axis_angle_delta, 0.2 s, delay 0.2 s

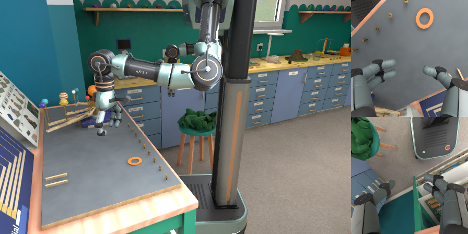R 174 -254 46, 0 -3 -100, 13 99 -3, 60, tips 0 -39 146, 12 38 146, -12 38 146. L 414 369 103, 1 0 -100, 28 96 0, 50, tips 0 34 131, 12 -33 132, -12 -33 132. Base. Camera 231 1138 477, -5 -92 -39, -100 5 1

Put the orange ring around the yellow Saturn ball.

right position: 0.0 0.0 0.0; gripper: 6.0; thumb: 0.0 0.0 0.0; index: 0.0 0.1 0.0; middle: 0.0 0.1 0.0
left position: -7.2 5.3 -3.4; rotation: -0.68 0.74 0.02 0.1; gripper: 5.0; thumb: 0.0 0.0 0.0; index: 0.0 0.0 0.0; middle: 0.0 0.0 0.0
base: 0.0 0.0 0.0
